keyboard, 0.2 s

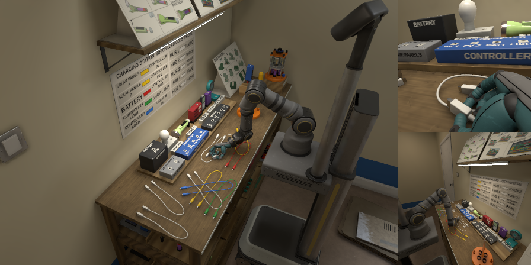R 83 1001 1108, -37 60 -71, -89 0 46, 1, tips 16 30 89, 15 51 89, 5 38 58. Base. Camera 1002, 0 60 80, 100 0 0

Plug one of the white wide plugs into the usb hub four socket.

> x1 thumb 0 1 0 index 1 -1 0 middle 0 1 -1
